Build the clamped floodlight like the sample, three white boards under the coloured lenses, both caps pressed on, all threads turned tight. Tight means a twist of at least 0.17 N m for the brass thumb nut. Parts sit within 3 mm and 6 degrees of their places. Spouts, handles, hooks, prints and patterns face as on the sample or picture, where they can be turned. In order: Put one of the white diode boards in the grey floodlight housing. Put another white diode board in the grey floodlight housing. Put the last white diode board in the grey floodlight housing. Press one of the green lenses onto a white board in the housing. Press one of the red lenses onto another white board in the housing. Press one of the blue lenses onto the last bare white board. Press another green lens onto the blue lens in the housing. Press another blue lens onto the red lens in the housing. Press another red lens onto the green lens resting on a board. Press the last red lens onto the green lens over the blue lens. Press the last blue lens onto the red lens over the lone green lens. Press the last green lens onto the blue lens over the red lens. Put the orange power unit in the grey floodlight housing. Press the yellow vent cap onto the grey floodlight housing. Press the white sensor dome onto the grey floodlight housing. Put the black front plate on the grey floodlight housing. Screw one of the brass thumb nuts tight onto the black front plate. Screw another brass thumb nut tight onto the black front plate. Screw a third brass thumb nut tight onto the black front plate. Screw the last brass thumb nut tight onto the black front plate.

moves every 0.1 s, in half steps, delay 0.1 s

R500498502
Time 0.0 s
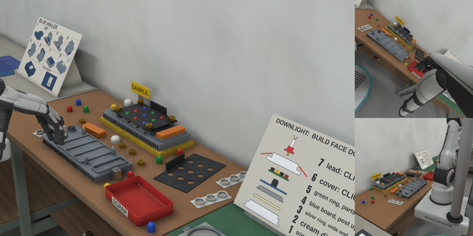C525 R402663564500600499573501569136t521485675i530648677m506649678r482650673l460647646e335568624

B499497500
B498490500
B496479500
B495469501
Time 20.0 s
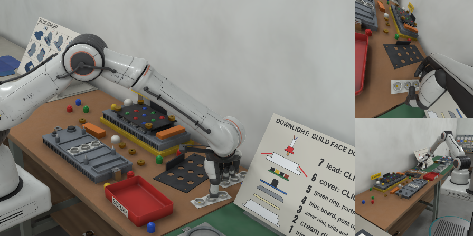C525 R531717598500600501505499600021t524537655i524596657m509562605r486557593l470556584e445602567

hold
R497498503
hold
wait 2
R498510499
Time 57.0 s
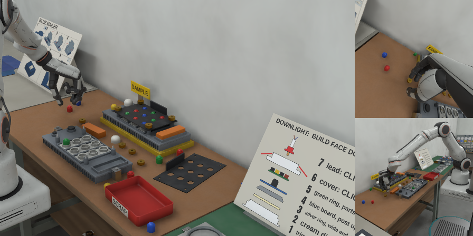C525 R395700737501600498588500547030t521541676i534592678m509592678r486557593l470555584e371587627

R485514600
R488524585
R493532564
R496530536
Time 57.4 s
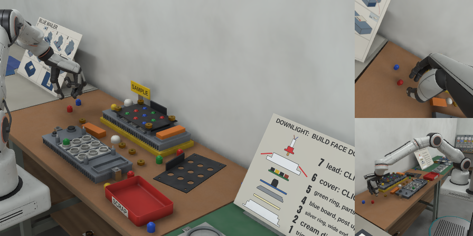C525 R392704759501600498588500547030t521541676i534592678m509592678r486557593l470555584e369605643

R501522512
R502510501
hold
hold
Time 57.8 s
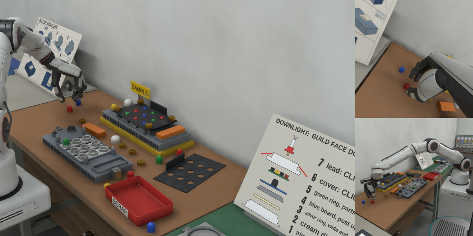C525 R391709765501600499588500547030t521541676i534592678m509592678r486557593l470555584e369612647

hold
hold
R499508496
R499520496
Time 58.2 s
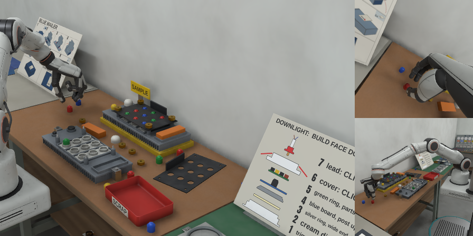C525 R391709765501600500588499547030t521541676i534592678m509592678r486557593l470555584e369612647

R501530496
R501532496
R501528496
R500520498t500502500i500497500m500497500
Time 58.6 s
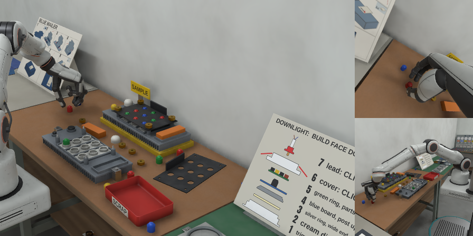C525 R391715764501600500588500547030t521541676i534592678m509592678r486557593l470555584e369614648

R500510498t500504500i500495500m500495500
R500504498t500504500m500495500
Rt500504500i500495500m500495500
Rt500503500i500495500m500495500
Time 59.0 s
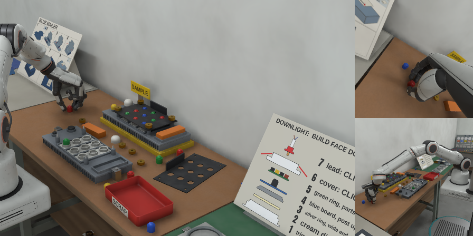C525 R391719764501600500588499547022t522544676i534588678m509588678r486557593l470555584e369616649

Rt500503500i500495500m500495500
Rt500499500i500495500m500499500
R501498496i500494500
Rt500504499i499499499m500498499
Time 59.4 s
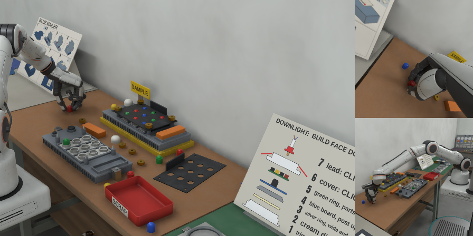C525 R391719764501600500588499547017t522545677i534583678m509584679r486557593l470555584e369616649

Rt500509498i499499499m500496498r500501497l501501498
R500498498i499500499r500500496l501501496
Ri499498499r500500496
Ri499497499m500496499r500500496l501501496
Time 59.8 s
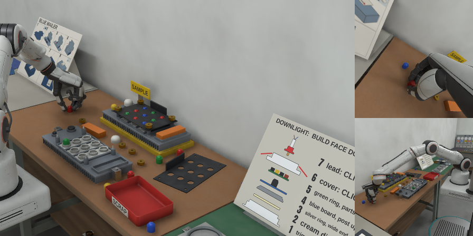C525 R391719764501600500588499547015t522546676i534583678m509583678r486557591l470556582e369616649

R500496498r500500496l501501497
R500486498r500501496l500501497
R501474496r500501496l500500497
R502454483500502500500t501508498r500501496l500501497
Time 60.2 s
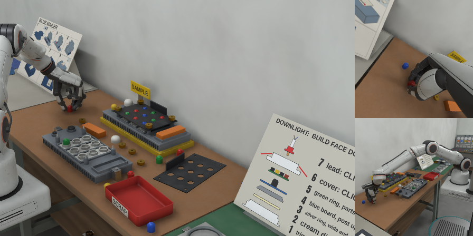C525 R391718764501600500588499547015t522546676i533583678m509583678r486557586l470557578e369616649

R506438468500506500500r500501496l500501497
R512438439500508500500i500496499m500495498r499501496l500501497
R520450413500508500500t500509498r499501497l500501497
R522466398500508500500r499502498
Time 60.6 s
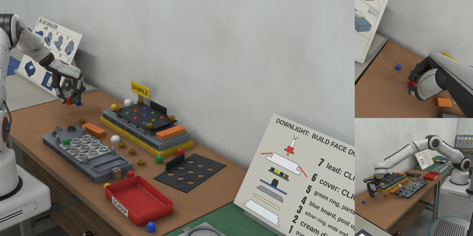C525 R393707757501600500590499544015t522546676i533583678m509583678r486559582l469558574e370604642

R523476393498510500500
R523488391498512500500r500502499
R525494393498510499500
R525498391496510499500
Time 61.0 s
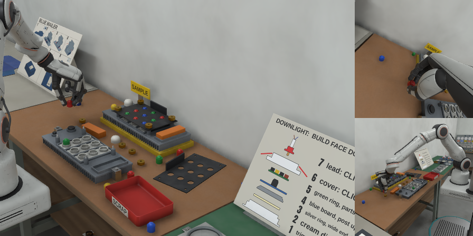C525 R398702735500600502593499538015t522547677i534583678m509583678r486560580l469559572e371587627

R523498391496512501500
R523498391498512500500
R525498391498512499500
R525500391496512499500
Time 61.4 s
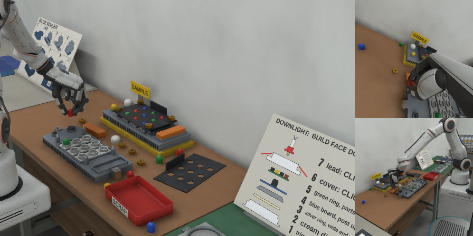C525 R403702711500600502595499530015t522547677i534583678m509583678r486561579l469559572e373577613

R523500391496510501500
R524500389498510500500
R525500393498510499500
R525502393498510499500
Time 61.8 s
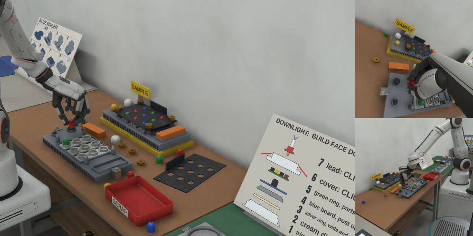C525 R408702688500600501597499523015t522547677i534583678m509583678r486561579l469559572e374570597

R524504395498510500500
R520508407498508500500
R516514424496506499500
R511518452496504499500
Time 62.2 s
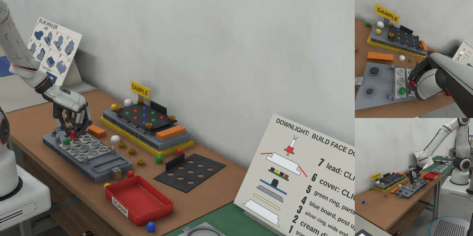C525 R413703666500600502599499516015t522547677i534583678m509583678r486561579l469559572e375566582

R505520478
R502512493
R501504498
hold
